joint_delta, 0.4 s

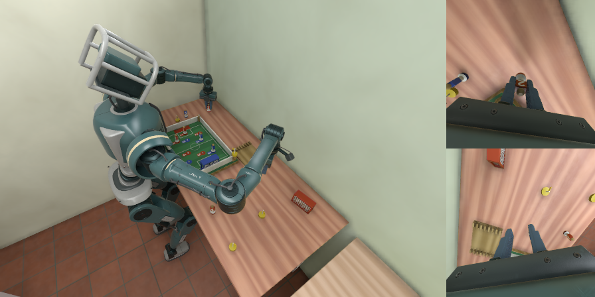R joints 97 68 -90 95 -87 96 -96, 461 -388 209, 1 0 -100, -84 -54 -1, 32. L joints 86 41 -98 66 92 -79 65, 572 316 80, 0 0 -100, 65 -76 0, 21. Torso joints 389. Base. Camera -17 -766 925, 39 58 -72, 84 -54 1

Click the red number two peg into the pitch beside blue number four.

L548552491742489472521479 B500500500
